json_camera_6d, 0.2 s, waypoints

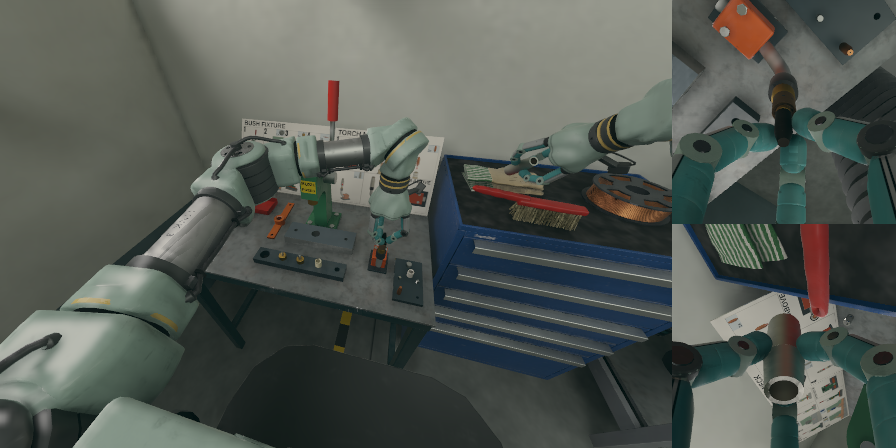R 453 -142 537, -7 5 100, -84 53 -9, 20, tips 0 -17 145, 15 9 145, -16 10 145. L 121 32 569, 1 74 67, 87 33 -37, 10, tips 0 15 146, 2 -11 145, -13 0 146. Base. Head 14 42. Camera 590, 0 -74 -67
{"right": {"position": [0.453, -0.142, 0.537], "rotation": [0.535, 0.845, -0.007, -0.842, 0.533, -0.088], "gripper": 0.020, "thumb": [0.000, -0.017, 0.145], "index": [0.015, 0.009, 0.145], "middle": [-0.016, 0.010, 0.145]}, "left": {"position": [0.121, 0.032, 0.569], "rotation": [0.495, -0.587, 0.641, 0.869, 0.328, -0.372], "gripper": 0.010, "thumb": [0.000, 0.015, 0.146], "index": [0.002, -0.011, 0.145], "middle": [-0.013, 0.000, 0.146]}, "base": [0.000, 0.000, 0.000], "head": [0.245, 0.735]}

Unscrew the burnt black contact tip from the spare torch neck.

{"right": {"position": [0.454, -0.142, 0.539], "rotation": [0.534, 0.845, -0.008, -0.843, 0.531, -0.089], "gripper": 0.005, "thumb": [0.000, 0.001, 0.135], "index": [-0.010, -0.004, 0.127], "middle": [0.009, -0.003, 0.130]}, "left": {"position": [0.123, 0.032, 0.571], "rotation": [0.502, -0.583, 0.639, 0.865, 0.333, -0.375], "gripper": 0.036, "thumb": [0.000, 0.020, 0.146], "index": [0.034, -0.015, 0.148], "middle": [-0.018, -0.011, 0.146]}, "base": [0.000, 0.000, 0.000], "head": [0.245, 0.735]}
